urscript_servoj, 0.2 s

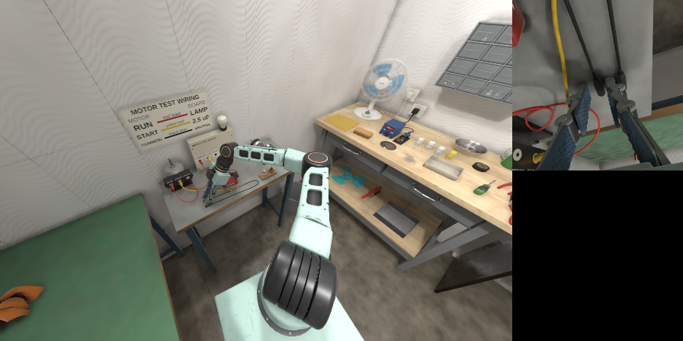R joints 51 97 82 95 -70 63 -58, 541 116 24, -4 54 -84, -100 -8 0, 24. Torso joints 399. Camera -7 101 717, 64 -29 -72, -42 -91 0
servoj([0.8834, 1.6890, 1.4377, 1.6499, -1.2243, 1.1053, -1.0107])
rq_move(210)
set_torso([0.399])

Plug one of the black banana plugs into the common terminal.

servoj([0.8832, 1.6912, 1.4353, 1.6483, -1.2254, 1.1036, -1.0126])
rq_move(229)
